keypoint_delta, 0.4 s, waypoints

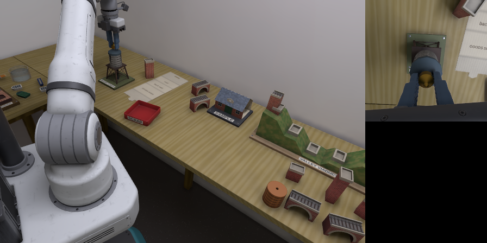R -277 452 1075, 1 100 0, 87 -1 -49, 23. Base. Camera 1430, 4 63 78, 100 -6 0

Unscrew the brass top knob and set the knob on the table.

R500496501519500472481501529
